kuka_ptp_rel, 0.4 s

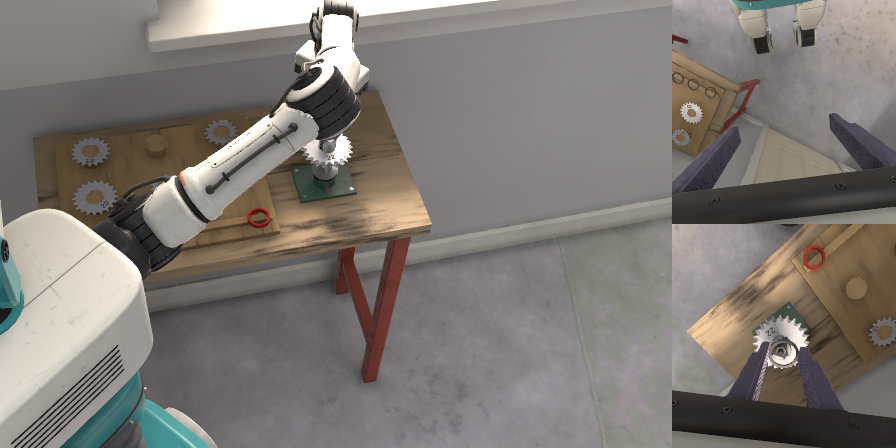R joints 40 127 -78 76 -53 70 -150, 100 -742 179, 1 1 -100, 100 9 1, 41. L joints 141 3 -106 79 -38 91 -111, 371 -37 394, 0 0 -100, 0 100 0, 128. Torso joints 331. Camera -546 210 1403, 32 -51 -80, -79 -61 7

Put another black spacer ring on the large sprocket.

R: PTP_REL {A1 0.80, A2 -1.82, A3 -2.26, A4 -1.46, A5 -0.02, A6 -1.55, A7 -0.92}
R: GRIP(28.8)
L: PTP_REL {A1 0.00, A2 -0.06, A3 0.01, A4 -0.04, A5 0.00, A6 0.01, A7 0.02}
